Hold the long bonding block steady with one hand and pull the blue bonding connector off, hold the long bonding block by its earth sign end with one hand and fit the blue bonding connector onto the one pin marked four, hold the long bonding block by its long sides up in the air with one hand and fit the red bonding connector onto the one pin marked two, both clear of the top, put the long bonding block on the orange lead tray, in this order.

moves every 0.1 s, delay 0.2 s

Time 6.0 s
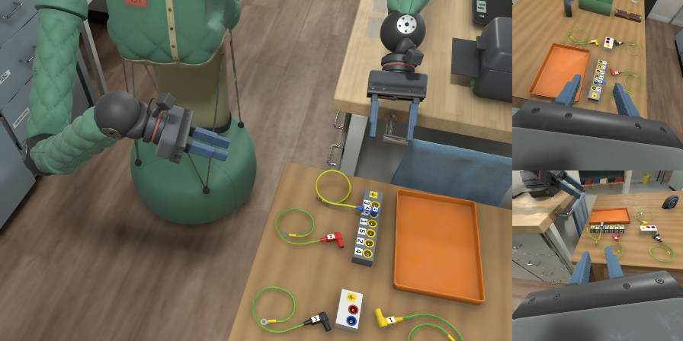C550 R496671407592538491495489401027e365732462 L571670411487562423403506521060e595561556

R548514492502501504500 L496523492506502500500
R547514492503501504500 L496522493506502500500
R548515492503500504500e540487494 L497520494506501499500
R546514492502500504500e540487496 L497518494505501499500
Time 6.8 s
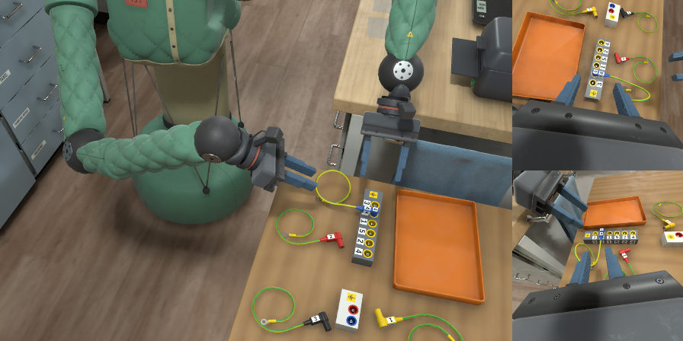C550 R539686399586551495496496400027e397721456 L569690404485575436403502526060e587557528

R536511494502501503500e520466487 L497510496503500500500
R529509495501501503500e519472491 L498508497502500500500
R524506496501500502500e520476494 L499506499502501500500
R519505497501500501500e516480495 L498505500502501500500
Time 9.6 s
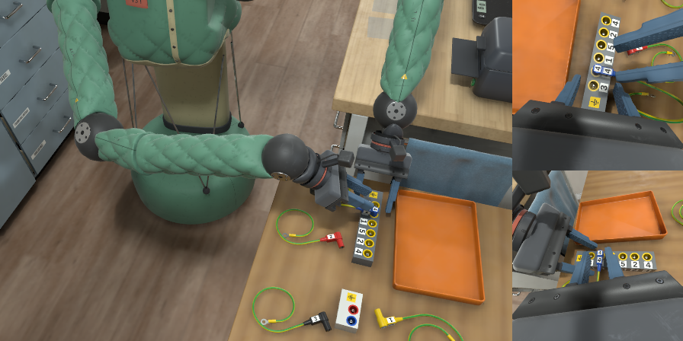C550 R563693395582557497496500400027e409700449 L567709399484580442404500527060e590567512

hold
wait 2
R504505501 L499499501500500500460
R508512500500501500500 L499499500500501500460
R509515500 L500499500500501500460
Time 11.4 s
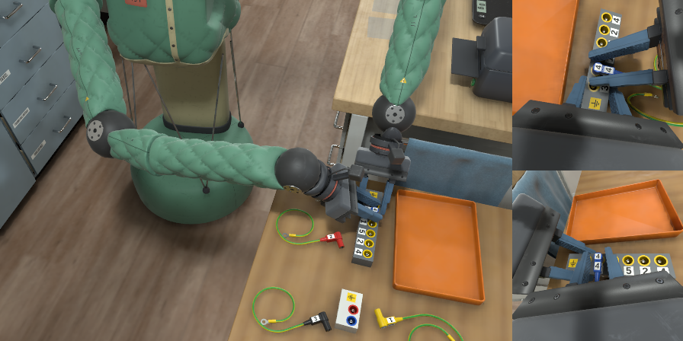C550 R569703394582558495494500400027e415702452 L567710399483579441404500528040e591569511

R500498500
R500498500
hold
R499497501
R499495501
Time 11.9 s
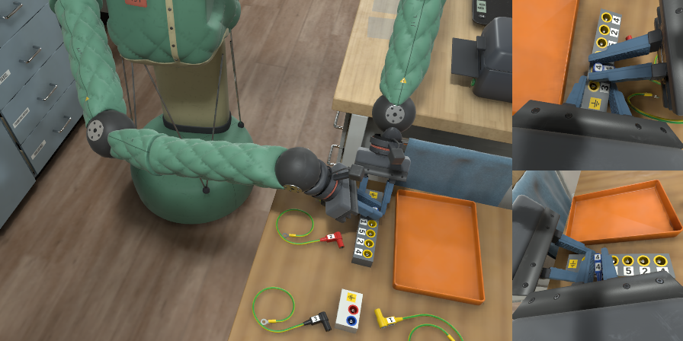C550 R570703394582558495493500400013e415702452 L567710399483579441404500528040e592569511

R499494501
R498492501
R498490501
R498488501
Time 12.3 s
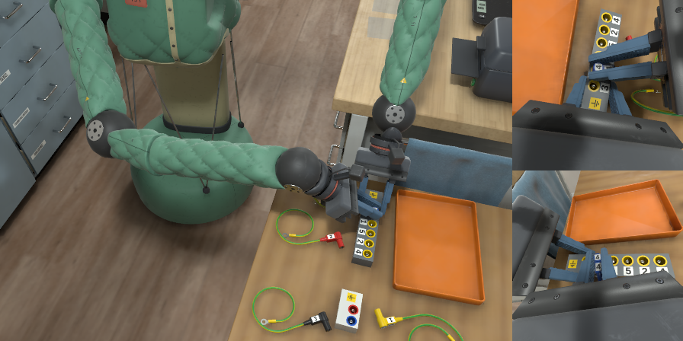C550 R570703394581558495493500400013e415702451 L567710399483579441404500528040e592569511

R498486501
R499487501
R499493500 L499512501
R500495499e502491497 L499509501
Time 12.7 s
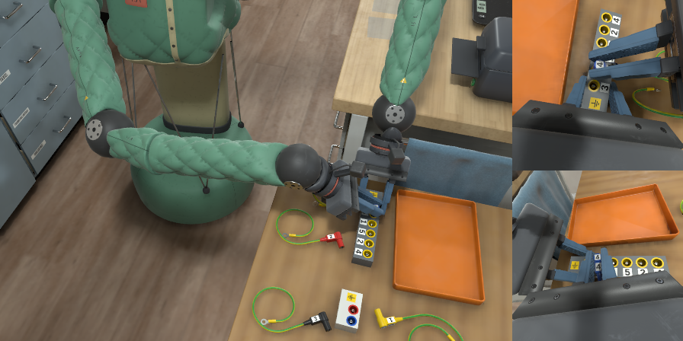C550 R569699394582557494493500400013e415700450 L567710399483579441404500528040e592569511

R499494498e499488495 L499506501
R498494498e499489496 L499503501
R498496500e501494499
hold
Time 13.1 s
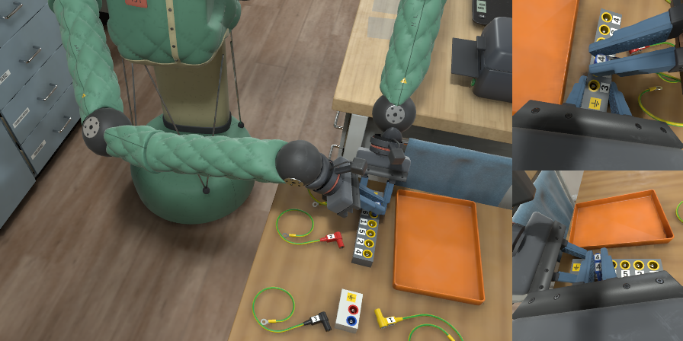C550 R569697393582558495493500400013e414696448 L567710399483579442404500528040e591568511

hold
hold
hold
hold
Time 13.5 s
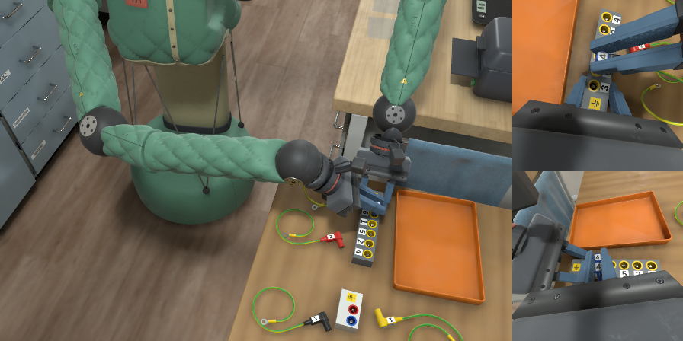C550 R569697393582558495493500400013e413695448 L567710399483580442404500528040e591568511

hold
R495499487500502500500 L499501501500500500510
R491499472500505500500 L499500502501500500500
R489498466500506501500 L500499507505500499500
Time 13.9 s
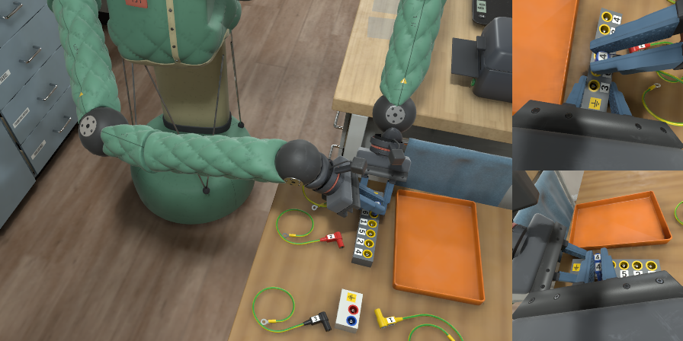C550 R569697392582558494493500400013e413694448 L567710399483580442404500528040e590567511

R488498466499506501500 L502497511508500497500
R488498470499505501500 L502496513509500497500e451475464
R491500476499504501500 L501497512509500497500e453481463
R495502483500503500500 L502498509507500498500e468491472
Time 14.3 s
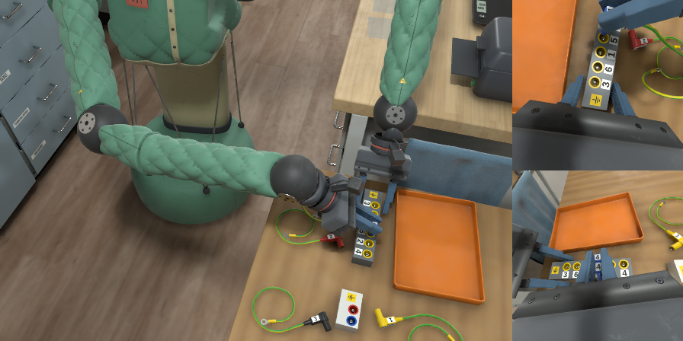C550 R565697377580558488485500401013e414690446 L568710402485585449404500528050e576557503

R497502489500502500500 L502499507505500499500e483499481
R498501495 L502499504503500499500e493503486
L500498502e498505488
Le499506489
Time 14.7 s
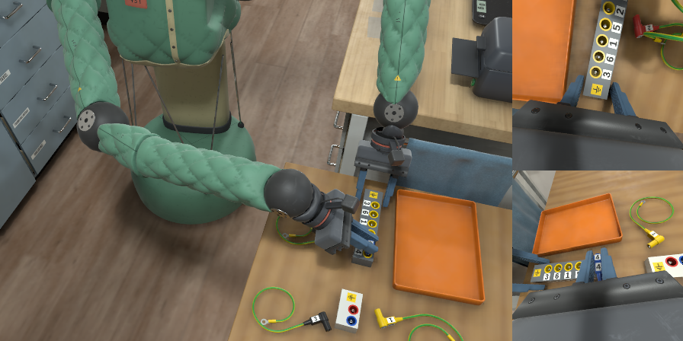C550 R563698369579559485481500402013e415689446 L569710405487590457404500528050e567553498

hold
hold
R499498501
hold
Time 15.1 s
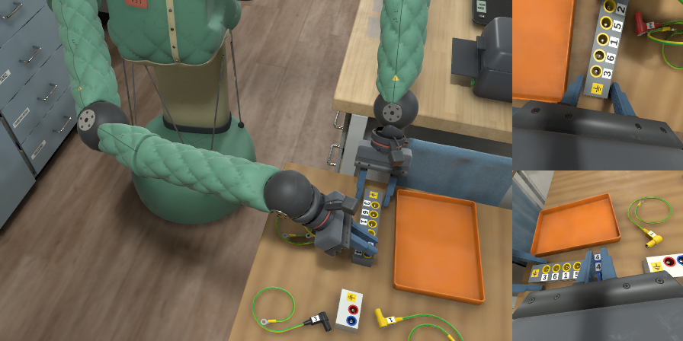C550 R563698369579559485481500402013e415689446 L569710405488590458404500528050e566553498

hold
hold
hold
R499498502 L499499500500500500460
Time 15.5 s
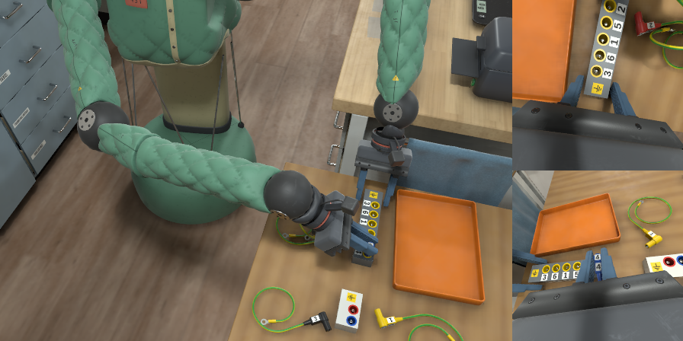C550 R563698369579559485481500402013e415689446 L569710405488590458404500528050e566553498

R500499502500501501500 L499500500500500500460
R500500502 L500500501500500500460
R500501502 L500499501500500500460
R499502502 L499499501500500500490
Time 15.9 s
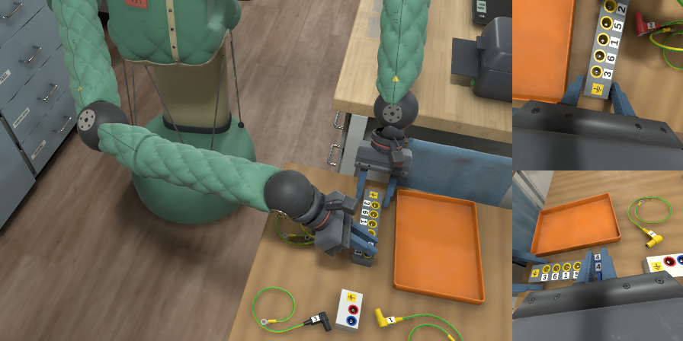C550 R563699369579560484480500402013e415688446 L569710405488590458404500528039e566553498

R499502502 L499499501499500500490
R498502501 L499499501500500500490
R499502501 L499499501500500500500
hold
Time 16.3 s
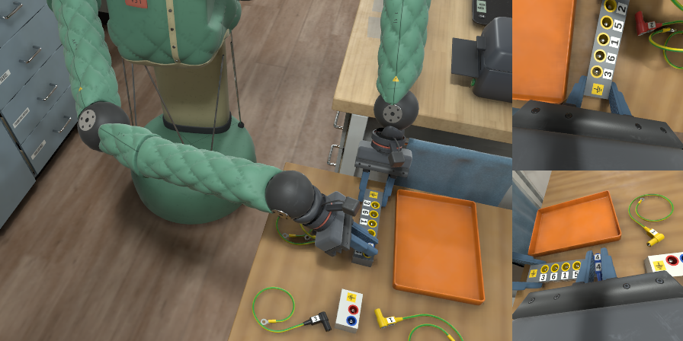C550 R563700370579560484480500402013e415689447 L569710405488590458404500528039e566553497

hold
hold
hold
R499499501
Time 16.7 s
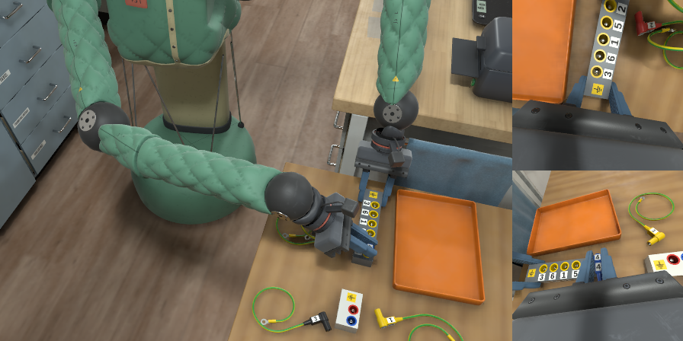C550 R563701370579560484480500402013e415689447 L569710405488590458404500528039e567553498

hold
hold
R499502501
R499506501
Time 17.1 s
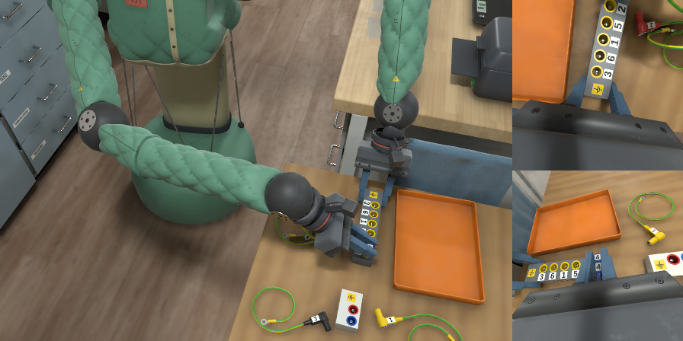C550 R563701370579560484480500402013e415690447 L569710405488590458404500528040e567554498

R499508501
R499509501
R499511501
R500512501
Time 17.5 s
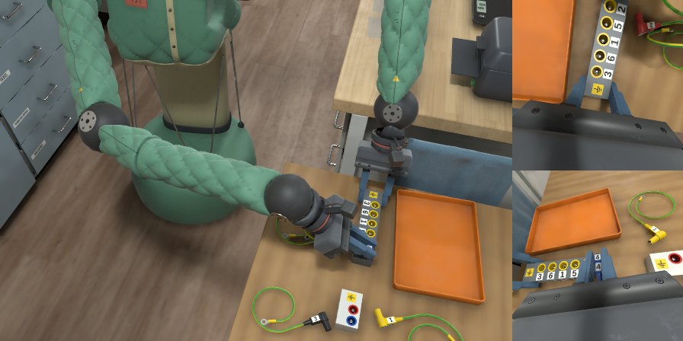C550 R563702370579559484480499402013e415691447 L569710405488590457404500528039e568554498

R500510501
hold
R499506500
R499502500
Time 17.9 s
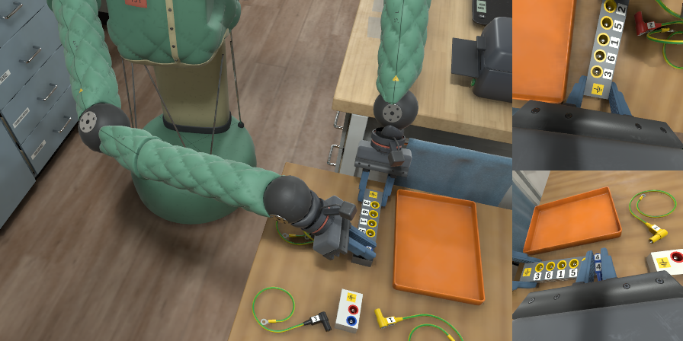C550 R563703370580558483480499402013e415692447 L569710405488590457404500528039e568554498

R500499501
R500496501
R499497501
R499498501
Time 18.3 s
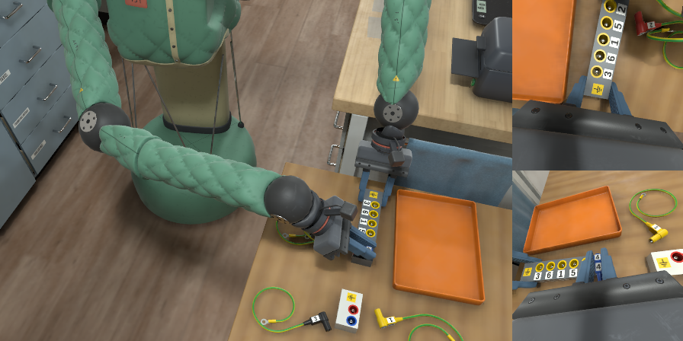C550 R563703370579559484480500402013e415691447 L569710405487590457404500528040e567554498

hold
hold
hold
hold
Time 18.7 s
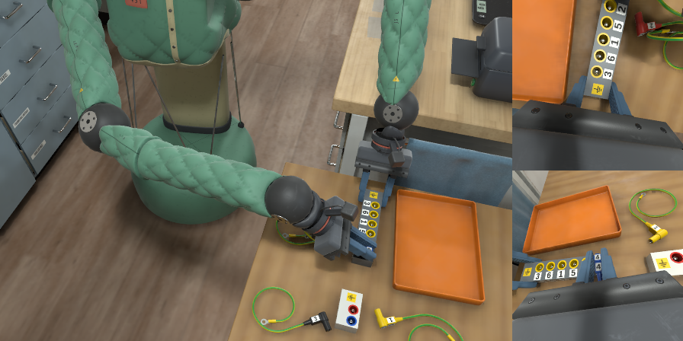C550 R563703369579560484480500402013e415691447 L569710405488590457404500528040e567554498

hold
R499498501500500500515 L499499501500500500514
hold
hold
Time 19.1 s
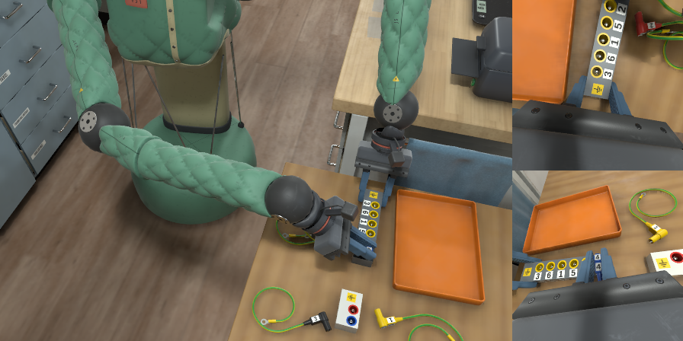C550 R563703369579560484480500402013e415690447 L569710405488590457404500528039e567554498

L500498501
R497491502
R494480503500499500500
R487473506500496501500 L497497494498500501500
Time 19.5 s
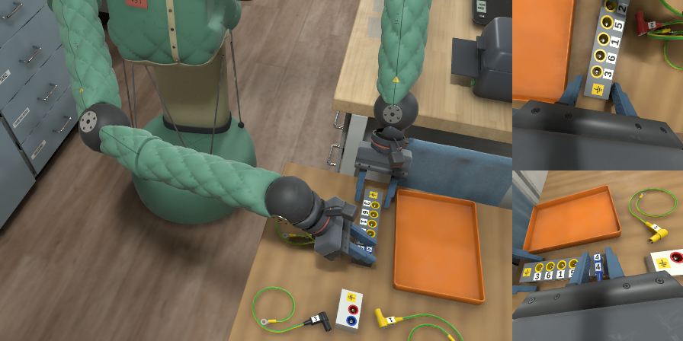C550 R563703369579560484480500402028e414690447 L569710405488590458404500528053e567554498

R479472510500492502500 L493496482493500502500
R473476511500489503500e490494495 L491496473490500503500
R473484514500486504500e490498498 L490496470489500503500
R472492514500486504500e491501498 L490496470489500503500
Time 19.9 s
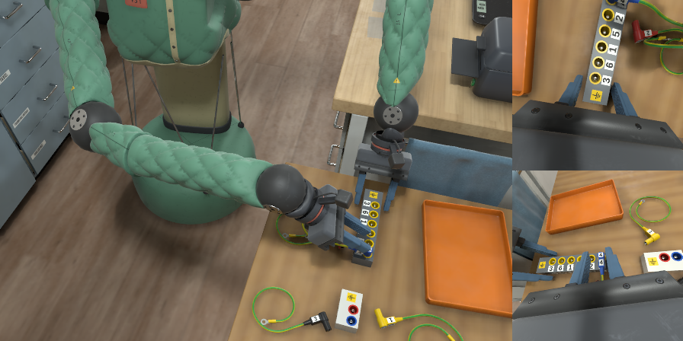C550 R556692372578561491488500401028e408686444 L567710399486586452404500528053e576559501

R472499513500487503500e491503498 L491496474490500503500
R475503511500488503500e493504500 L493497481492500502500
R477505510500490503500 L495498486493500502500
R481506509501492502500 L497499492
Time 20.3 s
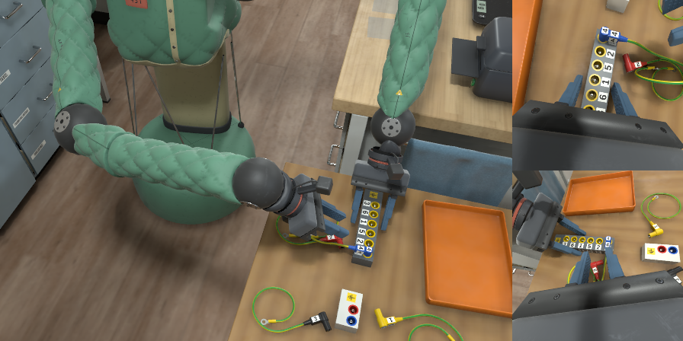C550 R544690377575566505508499400028e400688442 L563709387482578440404500528053e590572504

R485505507501493502500 L498498498
R489502505500495501500 L498497500499500500500
hold
L500499502
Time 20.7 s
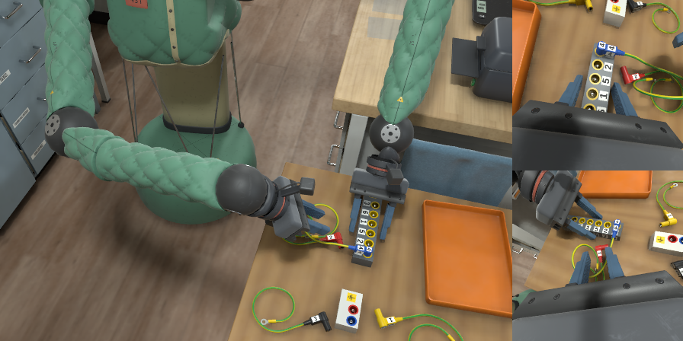C550 R537693380572568514520500402028e396689442 L562709383481575436404499528053e594576505

hold
hold
R499498502
hold
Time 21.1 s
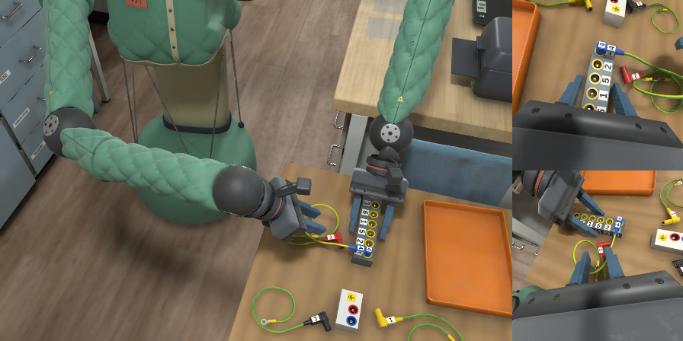C550 R536693381572568515521500402028e396689442 L563709383481574436404499528053e595577505

L499498501500500500460
L499499500500500500460
L499499500500500500460
L499499501500500500490
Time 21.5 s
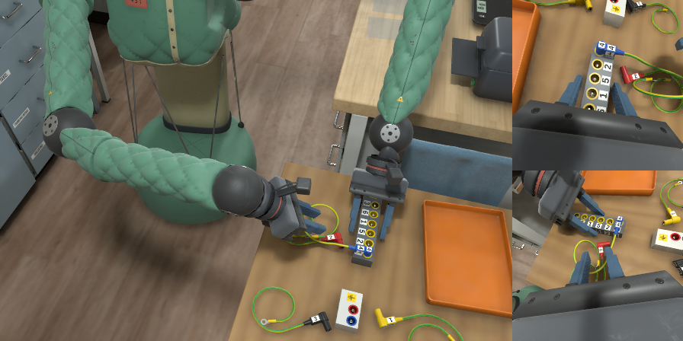C550 R536693381572568515520500402028e396689442 L562709383481574436404499528043e595577505

L502496504501501500490
L506490509502504502490
L509482514503508505500
L512474519505511508500
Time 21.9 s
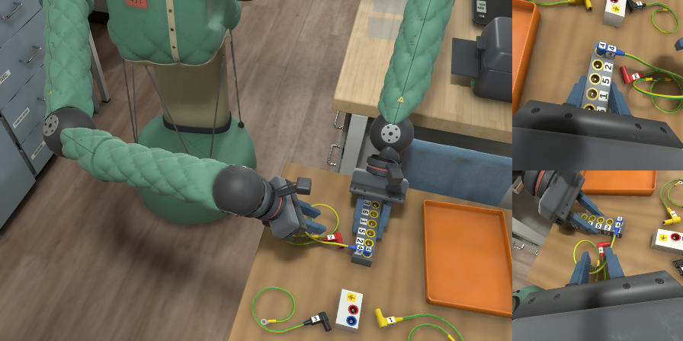C550 R536694381572568515521500402028e396689442 L563709384479575437404498529040e594575507

L512469519506513509500e487483501
L508469515506514509500e487487494
L503471509507514509500
L500472505507515510500
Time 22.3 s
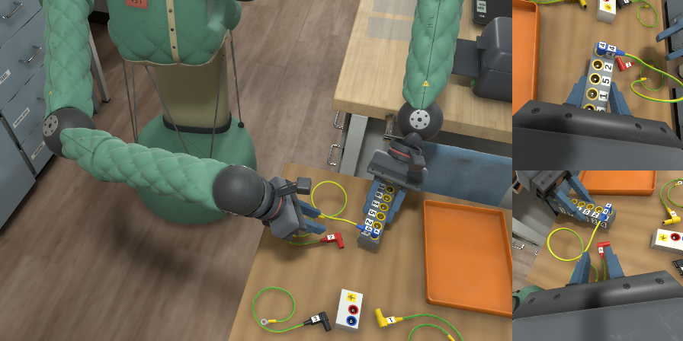C550 R536693381572568515520500402028e396689442 L568699391460575448412485545040e590566511

L497471502506515510500
R499498501 L496472502506513509500e507515489
L497473502506512509500e511519490
L498476503505511508500
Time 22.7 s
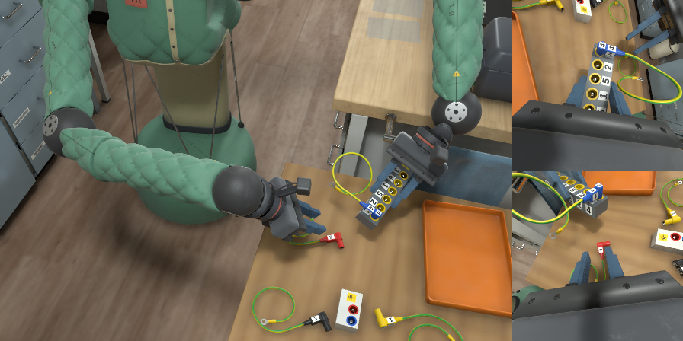C550 R536694381572568515521500402028e396689442 L568688393440573466427468560040e588566510

L497479502504510507500
R499498501 L496482501503508505500
L498488501502505503500
L499494501501502502500
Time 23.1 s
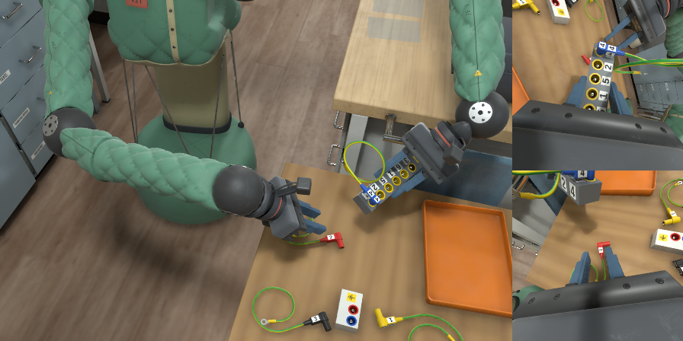C550 R536693381572568515520500402028e396689442 L567679394428567482441456568040e590569508

hold
hold
hold
hold
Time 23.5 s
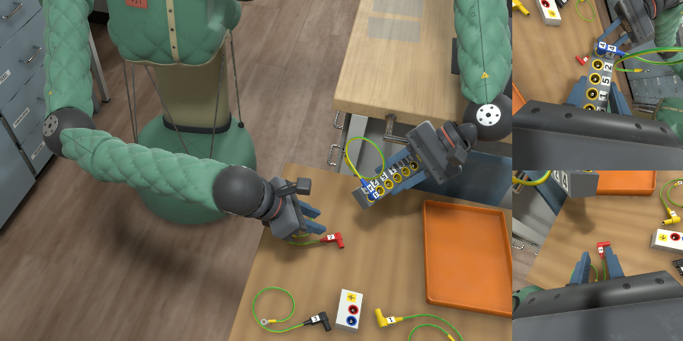C550 R536693381572568515520500402028e396689442 L567677394426566485445453569040e590570508

R506508502500501500500
R513518503
R515522504500501500500
R514521504500502500500
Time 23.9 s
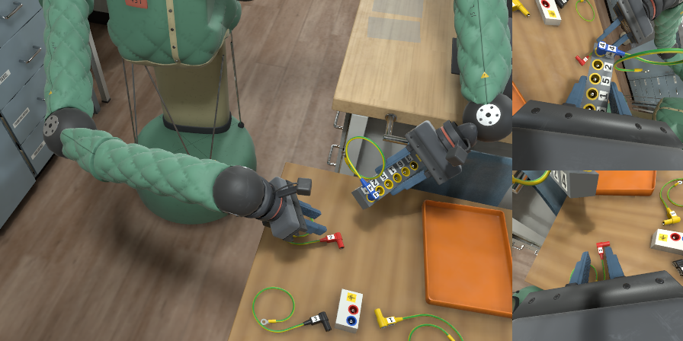C550 R538696381572568514520500402028e398691443 L567677394426566485445453569040e590570508

R511518503
R508515502 L499496502
R505510502
R503506502
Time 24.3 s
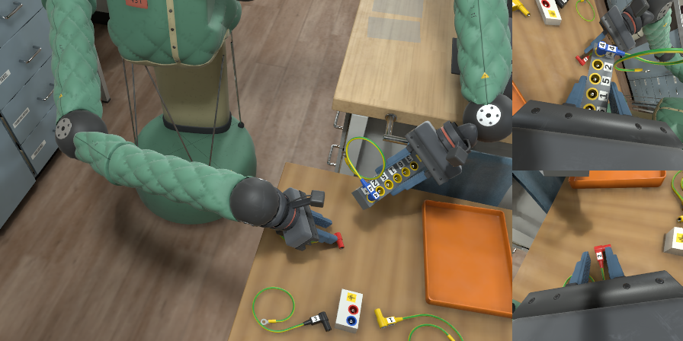C550 R544706382572568513518500402028e402694445 L567677393426566485445453569040e590569508

R500502502
hold
R499498501
hold
